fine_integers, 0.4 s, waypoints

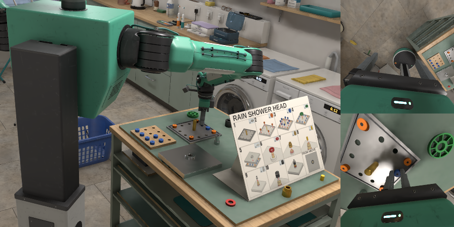R 635 -335 43, -1 0 -100, 99 16 -1, 18. L 610 294 406, 0 0 -100, 0 -100 0, 110. Base. Camera -1070 -595 837, 89 22 -41, 27 -96 7
63468,-33462,4270,-20342,-23897,89,1834,61010,29396,40560,31409,18,-27,11000,0,0,0

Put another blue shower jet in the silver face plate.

63482,-33471,3793,-23104,-21304,29,0,61003,29377,40569,31417,17,-38,11000,-6,7,4
